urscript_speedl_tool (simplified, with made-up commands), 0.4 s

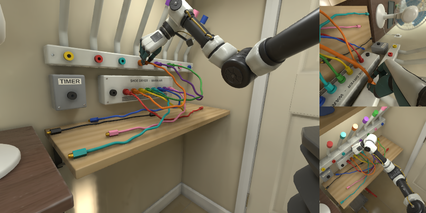R -64 -53 709, -38 65 66, -70 26 -67, 3, tips 16 33 124, 16 58 125, 6 45 63, -10 43 56, -22 41 51. Base. Camera 979, 1 20 98, 100 -3 0

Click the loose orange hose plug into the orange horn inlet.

speedl(in_tool([-0.007, 0.000, 0.009, 0.00, 0.00, 0.00]), a=5)
rq_move(255)
set_thumb([0.000, 0.000, 0.000])
set_index([0.000, 0.000, 0.000])
set_middle([0.000, 0.000, 0.000])
set_ring([0.000, 0.000, 0.000])
set_little([0.000, 0.000, 0.000])
set_base([0.000, 0.000, 0.000])
